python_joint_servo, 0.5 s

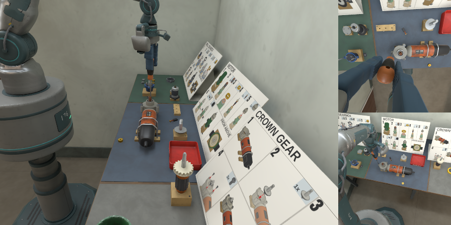R joints -7 23 104 1 52 -154, 549 64 244, 1 2 -100, -34 -94 -2, 31. Torso joints 250. Base. Camera 586 -845 513, 6 87 -48, 100 -4 4
arm.servo_j([-0.117, 0.397, 1.815, 0.021, 0.914, -2.686])
arm.gripper.move(0.031)
torso.move(0.250)
base.move(0.000, 0.000, 0.000)

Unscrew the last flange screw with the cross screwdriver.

arm.servo_j([-0.112, 0.387, 1.808, 0.030, 0.917, -2.920])
arm.gripper.move(0.001)
